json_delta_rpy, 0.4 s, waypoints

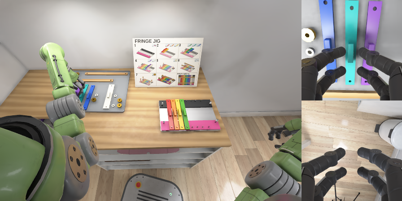R 423 -484 95, 0 0 -100, 91 42 -1, 18, tips 18 -17 147, 18 17 146, -18 17 146, -18 -17 146. L 498 570 65, 0 0 -100, -23 97 0, 19, tips 18 17 146, 18 -17 146, -18 -17 147, -18 17 147. Base. Camera 105 18 656, 58 14 -81, 24 -97 0

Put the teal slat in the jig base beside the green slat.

{"right": {"position": {"x": 0.2, "y": 0.3, "z": 0.1}, "rotation": {"roll": 0.1, "pitch": 0.0, "yaw": 0.0}, "index": {"index_x": 0.0, "index_y": 0.3, "index_z": 0.1}, "middle": {"middle_x": 0.0, "middle_y": 0.3, "middle_z": 0.1}, "ring": {"ring_x": 0.0, "ring_y": -0.3, "ring_z": 0.1}}, "left": {"position": {"x": 1.9, "y": -1.9, "z": -34.3}, "rotation": {"roll": 0.2, "pitch": -0.1, "yaw": 0.0}, "thumb": {"thumb_x": 0.0, "thumb_y": 0.1, "thumb_z": -0.2}, "index": {"index_x": 0.0, "index_y": -0.5, "index_z": 0.3}, "middle": {"middle_x": 0.0, "middle_y": 0.1, "middle_z": -0.1}, "ring": {"ring_x": 0.0, "ring_y": 0.1, "ring_z": 0.0}}, "base": {"forward": -0.1, "left": 0.0, "turn_left": 0.0}}
